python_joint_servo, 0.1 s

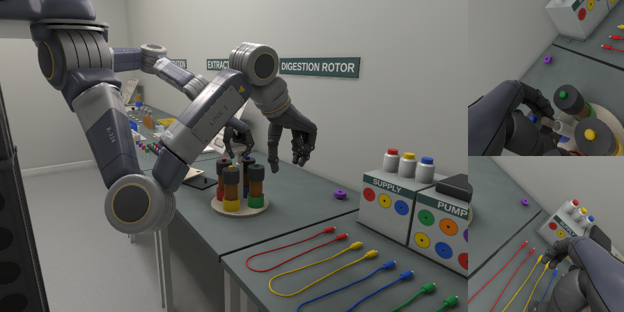R joints 71 44 -43 106 50 -97 -11, 452 -381 1032, 0 0 -100, 99 15 0, 57, tips 15 10 124, 24 83 125, 6 83 125, -10 40 66, -21 39 60. L joints 11 89 -107 88 51 -57 76, 524 -53 958, 2 -2 -100, -95 32 -3, 24, tips 15 -27 124, 24 -66 125, 6 -66 125, -10 -41 63, -22 -40 57. Torso joints 627. Base. Camera 27 -891 1245, 48 83 -29, 87 -50 -1
right.servo_j([1.240, 0.770, -0.747, 1.858, 0.874, -1.699, -0.187])
right.gripper.move(0.057)
right.move_thumb(0.015, 0.010, 0.124)
right.move_index(0.024, 0.083, 0.125)
right.move_middle(0.006, 0.083, 0.125)
right.move_ring(-0.010, 0.040, 0.066)
right.move_little(-0.021, 0.039, 0.060)
left.servo_j([0.194, 1.561, -1.863, 1.543, 0.886, -0.999, 1.328])
left.gripper.move(0.024)
left.move_thumb(0.015, -0.027, 0.124)
left.move_index(0.024, -0.066, 0.125)
left.move_middle(0.006, -0.066, 0.125)
left.move_ring(-0.010, -0.041, 0.063)
left.move_little(-0.022, -0.040, 0.057)
torso.move(0.627)
base.move(0.000, 0.000, 0.000)

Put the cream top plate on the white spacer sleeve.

right.servo_j([1.240, 0.769, -0.748, 1.859, 0.873, -1.699, -0.186])
right.move_thumb(0.014, 0.011, 0.124)
left.servo_j([0.235, 1.649, -1.817, 1.595, 0.983, -1.028, 1.285])
left.move_middle(0.006, -0.065, 0.125)
left.move_ring(-0.010, -0.040, 0.065)
